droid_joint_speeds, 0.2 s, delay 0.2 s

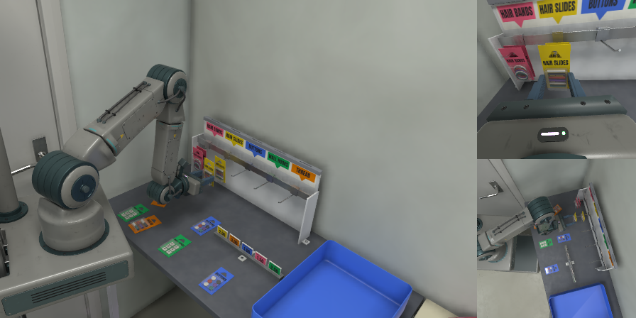R joints -28 63 0 129 6 -91 1, 544 239 127, 90 38 -19, 39 -92 0, 44. Torso joints 609. Base. Camera -15 -847 906, 47 73 -50, 86 -50 8

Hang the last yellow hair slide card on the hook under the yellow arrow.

[-0.01, 0.16, -0.01, -0.34, 0.05, -0.02, -0.04, 0.61, 0.000, 0.000, 0.000, 0.00]
